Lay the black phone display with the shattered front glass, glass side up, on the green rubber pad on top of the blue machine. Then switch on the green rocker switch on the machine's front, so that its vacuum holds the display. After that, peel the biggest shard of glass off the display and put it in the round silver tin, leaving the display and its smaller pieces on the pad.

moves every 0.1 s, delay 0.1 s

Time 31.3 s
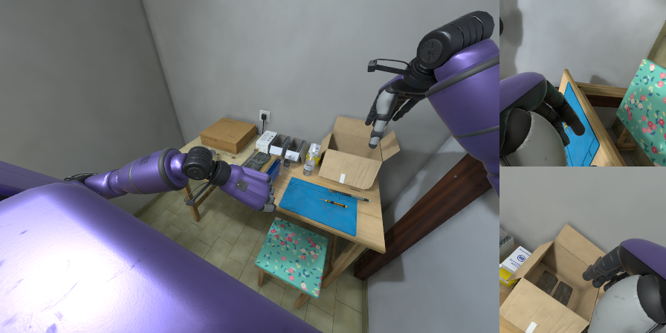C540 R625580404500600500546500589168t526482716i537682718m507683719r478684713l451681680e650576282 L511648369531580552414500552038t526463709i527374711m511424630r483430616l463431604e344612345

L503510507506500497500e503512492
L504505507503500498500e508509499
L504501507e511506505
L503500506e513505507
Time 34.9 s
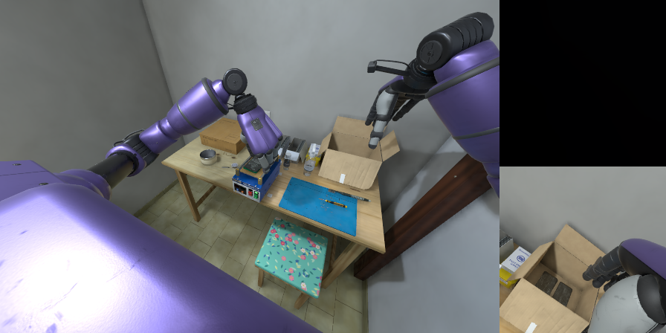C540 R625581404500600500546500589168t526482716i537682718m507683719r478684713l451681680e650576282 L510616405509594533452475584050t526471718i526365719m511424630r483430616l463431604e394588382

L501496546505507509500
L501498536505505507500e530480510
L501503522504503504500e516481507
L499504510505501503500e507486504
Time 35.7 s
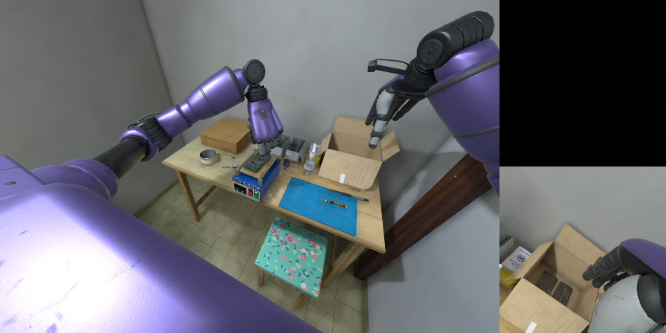C540 R625580404500600500546500589168t526482716i537682718m507683719r478684713l451681680e650576282 L510616426501593537466466587050t526471718i526366719m511424630r483430616l463431604e403576387

L498505499501500497500
L497510499501500494500
L496512499501500494500
L496511499501500495500
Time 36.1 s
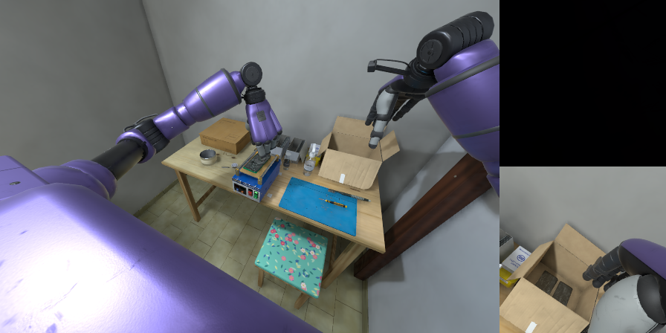C540 R625581404500600500546500589168t526482716i537682718m507683719r478684713l451681680e650576282 L510619426504592538464466587050t526471718i526366719m511424630r483429616l463431604e399579386

L498511498501500497500
L499510498
L499512501
L498516503i500496501
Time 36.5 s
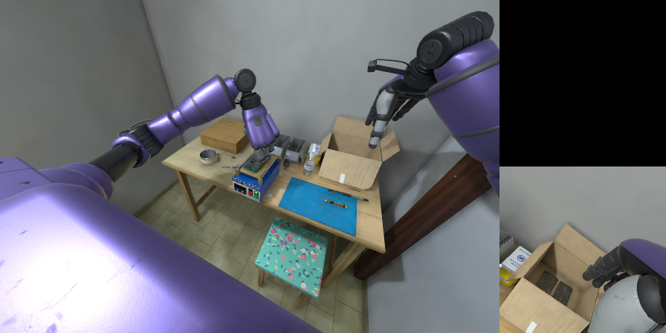C540 R625580404500600500546500589168t526482716i537682718m507683719r478684713l451681680e650576282 L510622426510592539462467586048t526471718i526370718m511424630r483430616l463431604e395583384

L497519506i500494501
L496521509i501492502
L496522511505499503500i501490502
L496523511508498504500i502490503
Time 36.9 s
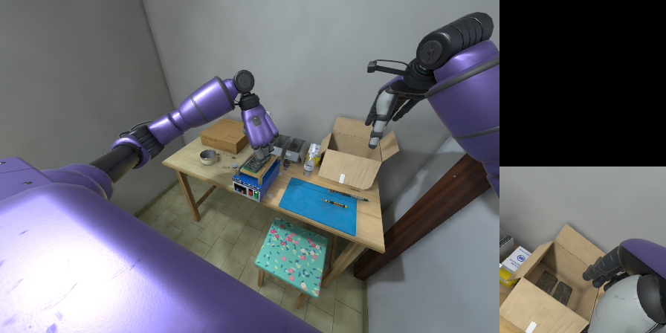C540 R625580404500600500546500589168t526482716i537682718m507683719r478684713l451681680e650576283 L509623427512593536462471588048t526471718i525370718m511424630r483430616l463431604e395583385

L495523510510498505500i502490503
L496523510512497506500i502490503
L496523509i503490503
hold
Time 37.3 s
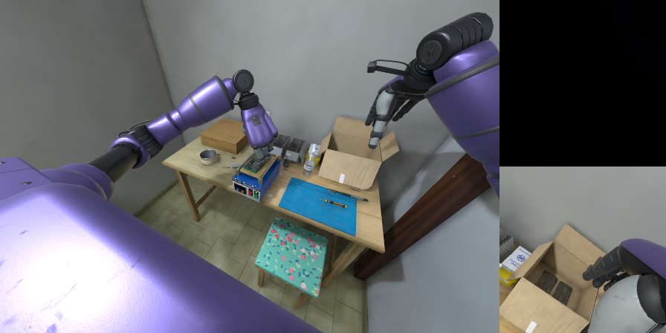C540 R625580404500600500546500589168t526482716i537682718m507683719r478684713l451681680e650576283 L509622428511591540461467586049t526471718i525368718m511424630r483430616l463431604e394583385

Li503489503
Li503486503
Li503485502
L496524507508499505500i503483502
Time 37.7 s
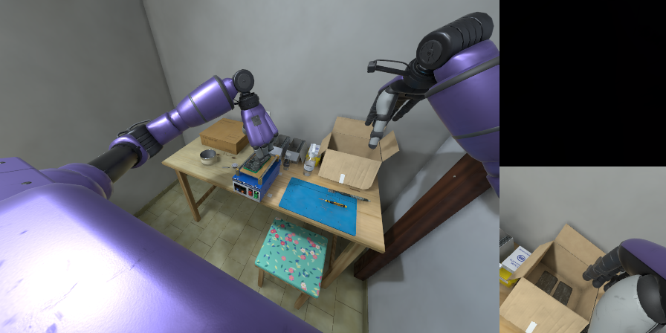C540 R625580404500600500546500589168t526482716i537682718m507683719r478684713l451681680e650576283 L509622429510591541460466585048t526471718i526371719m511424630r483430616l463431604e393583385

L496524508509499506500i503481502
L495523509509499506500i503481502
L496520509508499506500i503481502
L496518508i503482502
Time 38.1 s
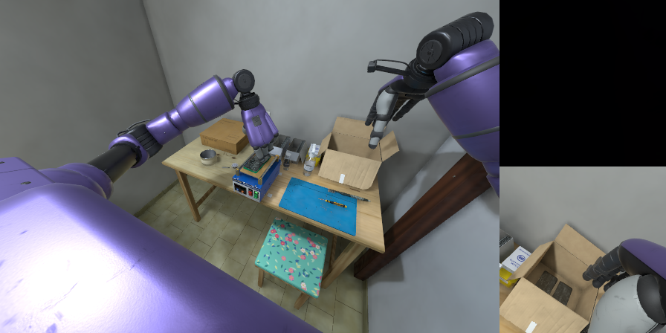C540 R625580404500600500546500589168t526482716i537682718m507683719r478684713l451681680e650576283 L508621430509589544461463584049t526471718i526367719m511424630r483430616l463431604e393582385

L496515507i503483502
L496513507
L497512506i502487501
L497511504i502490501
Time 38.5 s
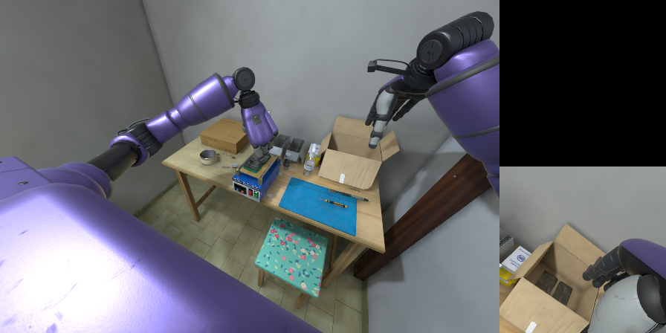C540 R625580404500600500546500589168t526482716i537682718m507683719r478684713l451681680e650576283 L508620431508589545461462583053t526471717i527361720m511424630r483430616l463431604e394581385

L498509503i501492501
L498506503i501494501
L498504503503500502500i501497500
L498500502500501500500i501499500
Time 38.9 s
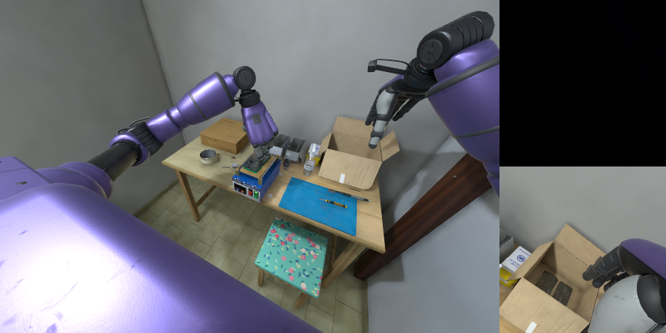C540 R625580404500600500546500589168t526482716i537682718m507683719r478684713l451681680e650576282 L507619431506589546461460583055t526471717i527357721m511424630r483430616l463431604e394580385

L498495500499501498500i501502500
L498490497498501496500i500504500
L498489496497502494500i499508499
L498493498497502495500i498507499
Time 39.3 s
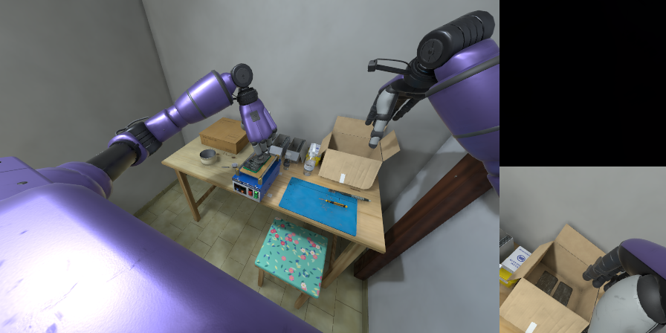C540 R625580404500600500546500589168t526482716i537682718m507683719r478684713l451681680e650576282 L507617431512590542461466585054t526471717i528359721m511424630r483430616l463431604e392580384

Li499505499
hold
hold
L499498498
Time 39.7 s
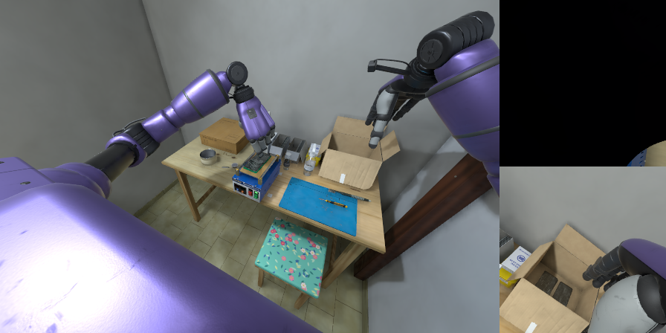C540 R625580404500600500546500589168t526482716i537682718m507683719r478684713l451681680e650576282 L507616430516590540461469587051t526471718i526365719m511424630r483430616l463431604e391581383

hold
hold
hold
L499500499
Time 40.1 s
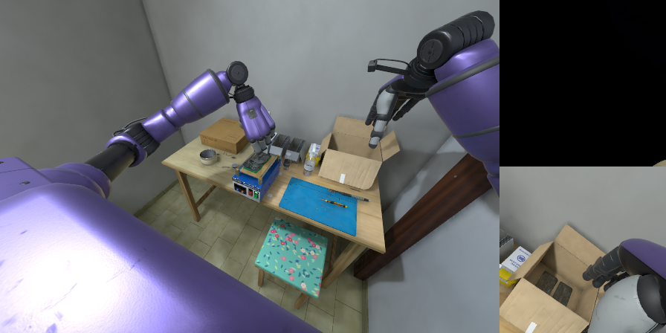C540 R625580404500600500546500589168t526482716i537682718m507683719r478684713l451681680e650576282 L507616430515590540461469586051t526471718i526365719m511424630r483430616l463431604e391581383

hold
hold
hold
L503504492500499502500
